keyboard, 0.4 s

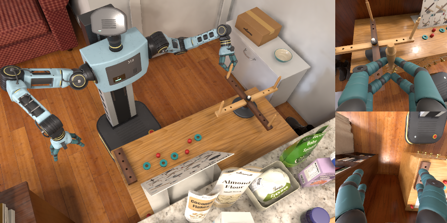R -442 1156 533, 0 100 0, 83 0 56, 112, tips 19 -66 131, 19 66 131, -19 66 131, -19 -66 131. L 381 1194 1073, 18 70 -69, -97 -1 -26, 11, tips 19 13 131, 19 -14 131, -19 -7 128, -19 7 128. Base. Camera 2087, 2 84 54, 100 -2 0

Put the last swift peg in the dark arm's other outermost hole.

L> d1 f23 w38 x11
